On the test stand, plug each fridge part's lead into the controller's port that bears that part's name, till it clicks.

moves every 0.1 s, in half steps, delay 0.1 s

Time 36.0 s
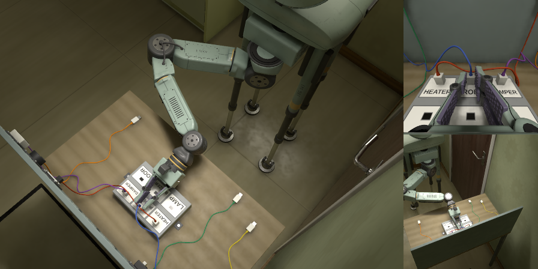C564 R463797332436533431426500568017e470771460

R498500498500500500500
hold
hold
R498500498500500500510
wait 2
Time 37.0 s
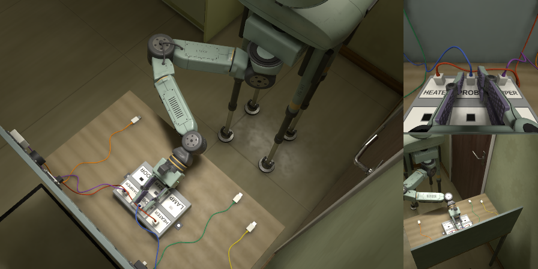C564 R463796332436534431426500567030e470771459

R536482519513500487500
R554478520519502482500e507442489
R565478513524502478500
R571480505526500474500
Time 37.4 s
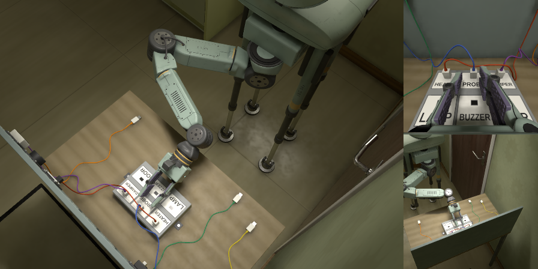C564 R470793336439545434427500568036e471763459

R572484496528500474500
R572486492528502474500
R571490486526502476500
R571492482526500474500
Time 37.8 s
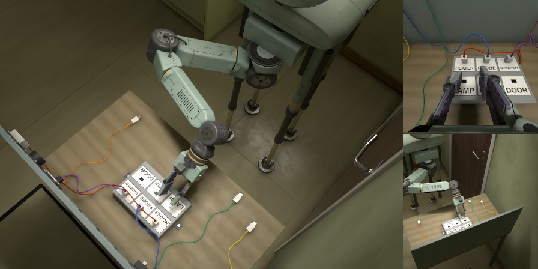C564 R485789336450568446427500568036e473753449

R569494481526500474500
R571494478526500476500
R570496476526500476500
R566498475526500474500
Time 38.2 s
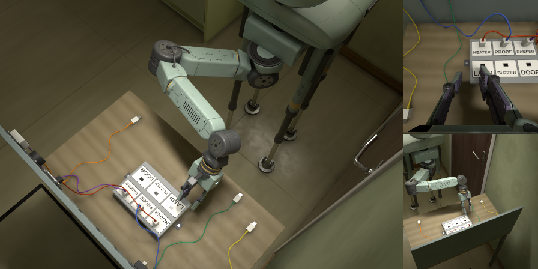C564 R501788332464585462427501569036e477748432

R568500473526500474500
R566502471526502476500
R566504469526502476500
R564506469526500476500
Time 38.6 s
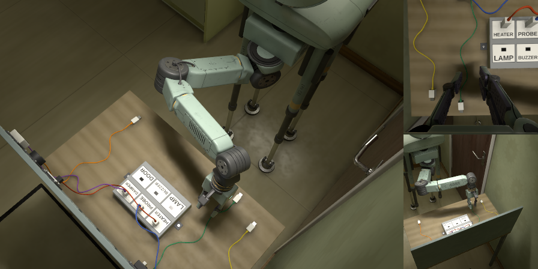C564 R516787326482596481428500569036e483747415

R566508469526500474500
R564510469524500474500
R564514467524502476500
R562520467526502476500
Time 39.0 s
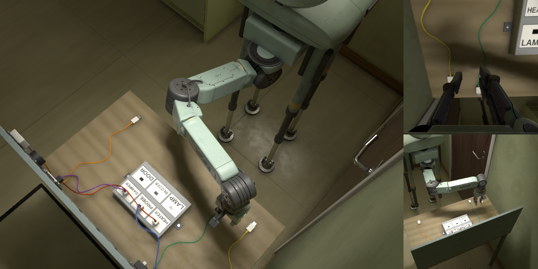C564 R530789319501600500428501570036e492750398

R554524472526500476500e551520440
R546528474524500476500e548516450
R529524482517502483500e532514469
R513520491511500489500e519510482
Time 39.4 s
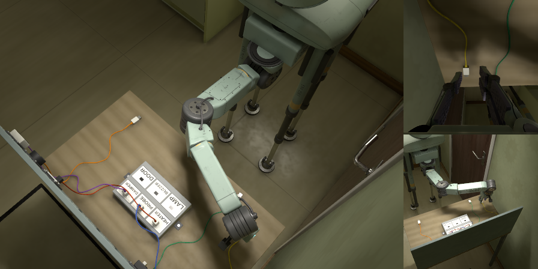C564 R542794313519596520429499570036e503755385

R502512498
R500504500500500498500
hold
hold
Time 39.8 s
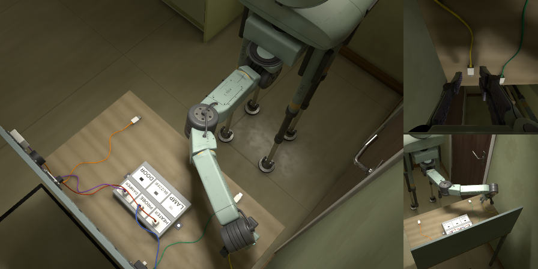C564 R544797312524594525429500570036e506756382

R502516500500500500494
R504534502
R506542506500498500500
R507538508
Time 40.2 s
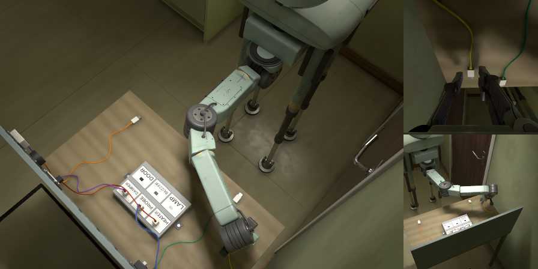C564 R544800312524594525429500570030e505758382

R504526506
R502518504498500500500
R502508502
hold
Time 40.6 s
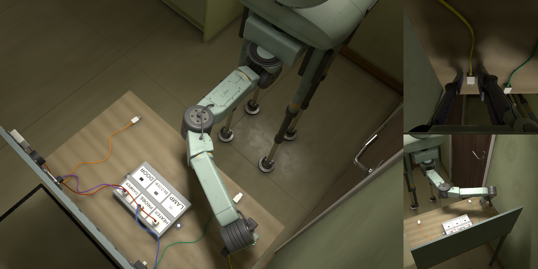C564 R545807313524594524428500570030e502761383

hold
R500500500500500500470
hold
hold
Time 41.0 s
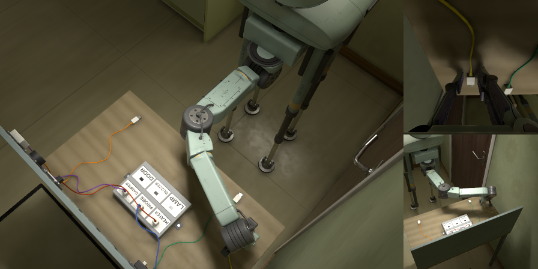C564 R545807313524594524428500570028e502761383

hold
hold
hold
hold
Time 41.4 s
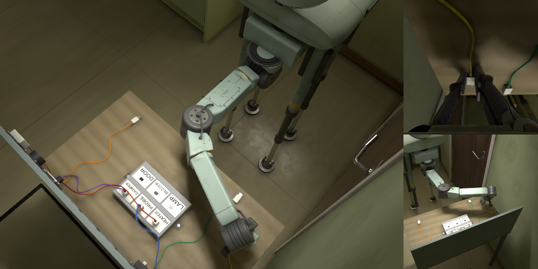C564 R545807313524594524428500570017e502761383

hold
hold
hold
R500490500498500502500
R498478502496500504500
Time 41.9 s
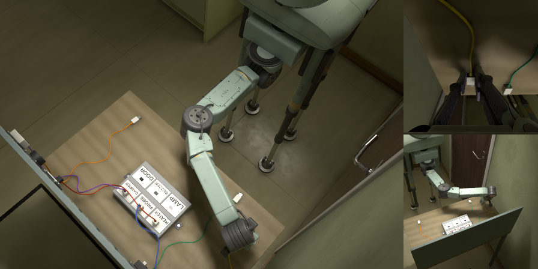C564 R545807313524594524428500570017e502761383

R494462506489500511500
R489450511481498518500
R479444520476498522500
R472448524474500524500
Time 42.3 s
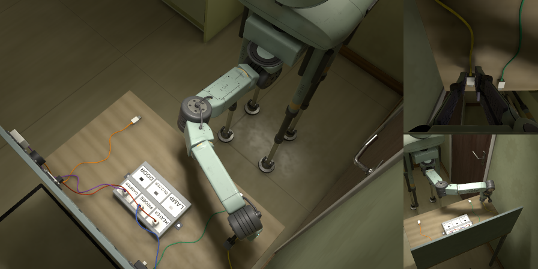C564 R543798315514598514428500569017e501754387

R464456529476500524500
R460462531476500524500
R456468531476500524500e464484557
R454474532476498524500e462498555
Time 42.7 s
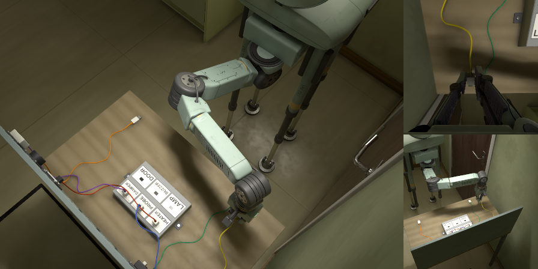C564 R535788321495600494428501569017e494743401

R452480530476498524500e464498559
R450482530476500524500e464510555
R446486530474500524500e464510559
R444492530474500524500e469502567
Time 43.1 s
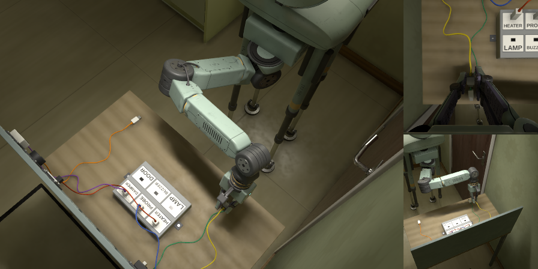C564 R525784328477594475427501568017e486743413

R446494528474500526500
R446498526476500526500e471516562
R444500522476500524500e468536555
R439504519474500524500e472534558
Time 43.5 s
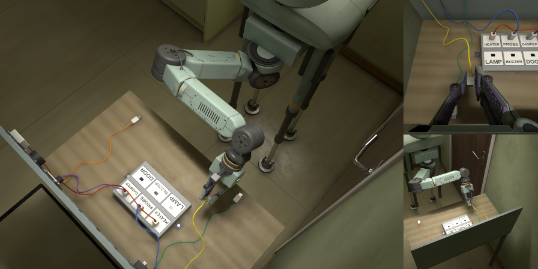C564 R513783334461581457427500568017e479745428

R439506515474500526500e477524564
R439508511474500526500
R440514503474500524500
R442518497474500524500
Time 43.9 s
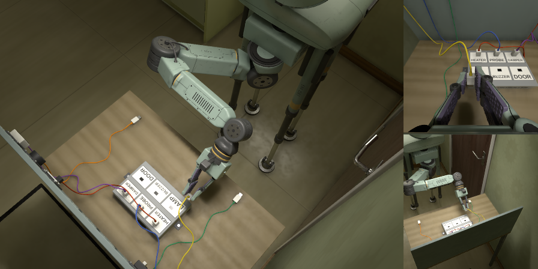C564 R499784337447562442426500568017e474751441

R447520488474500524500
R457520483476498524500
R473516484481498520500e496512506
R483510487487500513500e500496500
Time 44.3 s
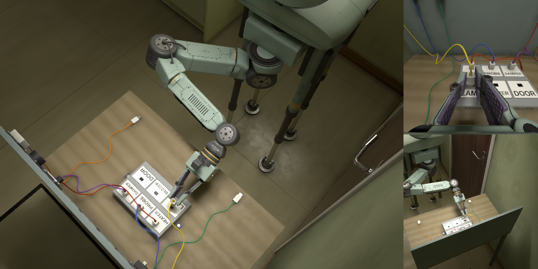C564 R489789334438541432426500567017e472757448

R493504492e500494498
R498502498498500500500e500498500
R500500500
hold
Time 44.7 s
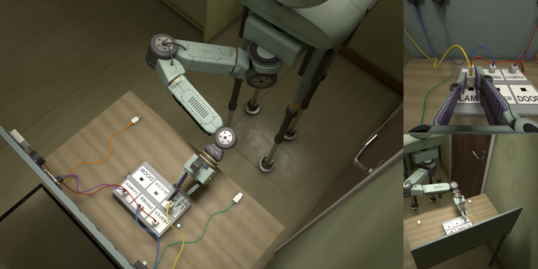C564 R487790333437535431426500567017e472757448

hold
hold
R498512500498500502500
R498522500
R500524500
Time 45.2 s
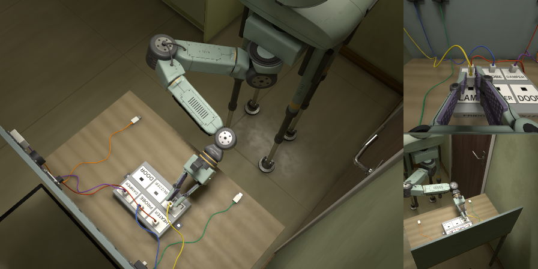C564 R487791333437534430426500567017e472757447

R500522502
R500522502500500498500
R500524500502500496500
R500530500506500496500
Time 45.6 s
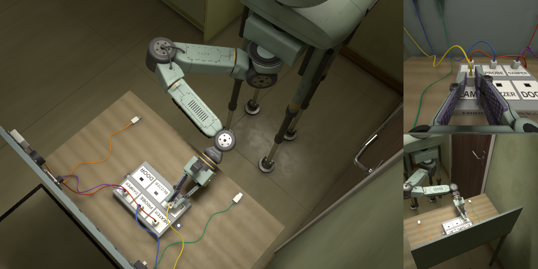C564 R487795333437533430426501567017e471760447

R500534500508500495500e500502496
R500532500
hold
hold
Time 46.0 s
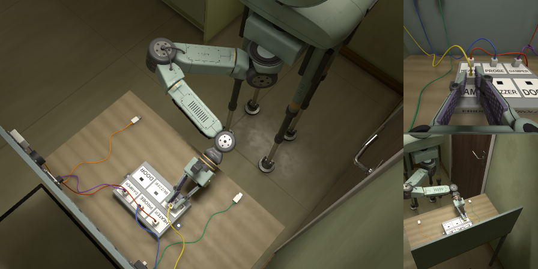C564 R487797333437533430426500567017e471761446

hold
R498512498504500496500
R498500498502500498500
R498498498500500500500
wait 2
R500498498500500500510
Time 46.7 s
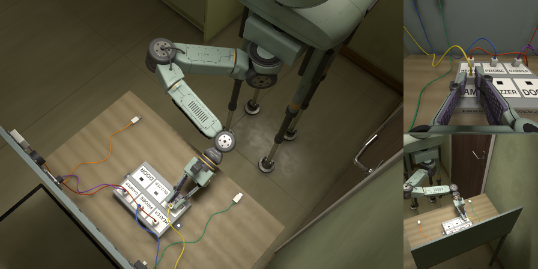C564 R487796333437534430426500567017e471761447

hold
hold
R500500500
R500500502500500500509
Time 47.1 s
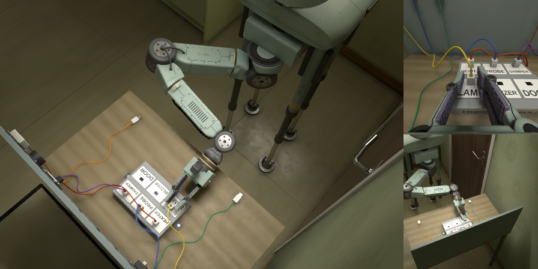C564 R487796333437534430426500567027e471761447

R504498506502500498500
R509494509506500496500
R517486515513500489500
R526482522521500482500
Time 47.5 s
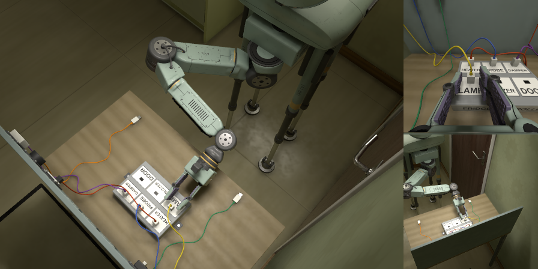C564 R488795335438538431426500567036e471760447

R532480522526500478500e510462503
R534482519528500476500e512464495
R537482515528500476500e509470487
R539484513528500476500e508476479
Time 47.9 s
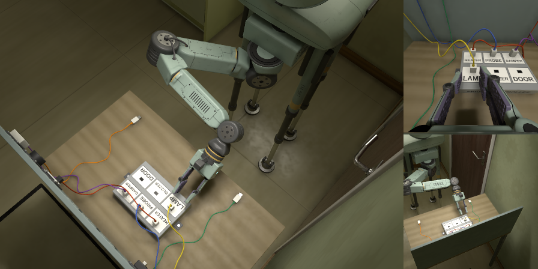C564 R495791339446560441426499567036e473753448

R541488509526498476500e508480475
R542490505526498476500e509482467
R540490503528500476500e509486459
R540492501528500476500
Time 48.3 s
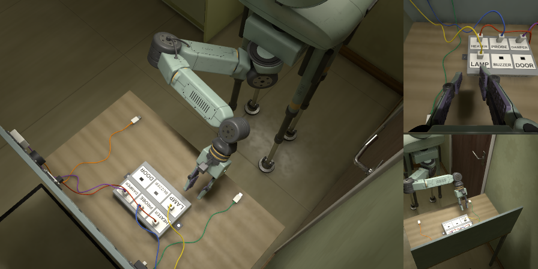C564 R504788341459579455425499566036e475748442

R542494499528500476500
R542498497526498478500
R544500495526498476500
R542502493528500476500
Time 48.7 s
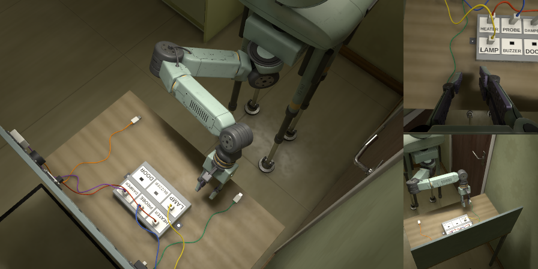C564 R514787341475593472424499565036e478746432

R541502491528500476500
R541504489528498476500
R539510487526498478500
R537514487526500478500
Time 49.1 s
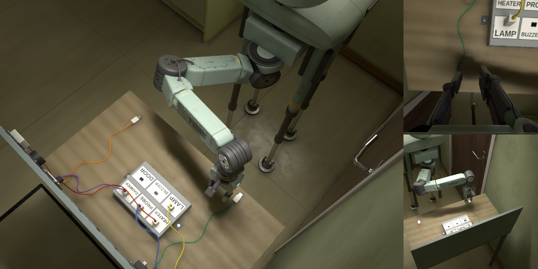C564 R523788338493600493424499564036e481747420

R537516487526500476500
R533522485526500476500
R527528486526500478500e519522454
R519530490526498478500e519512462
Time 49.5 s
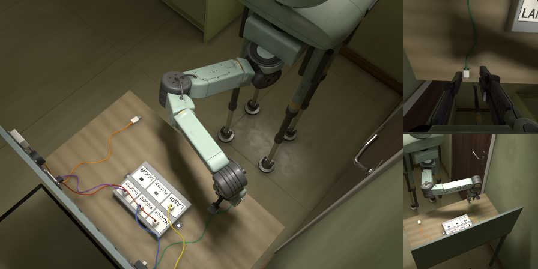C564 R530792335511598514423500564036e485752408

R510524493519500482500e512512475
R502516496511500489500
hold
hold
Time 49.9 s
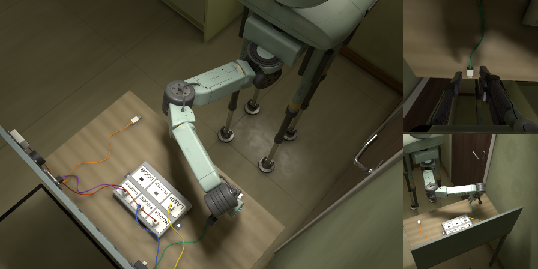C564 R532797334522594527423500564036e488755401

R500500500500500500500
R500500500
R500504502500500500494
R504516506e498492506
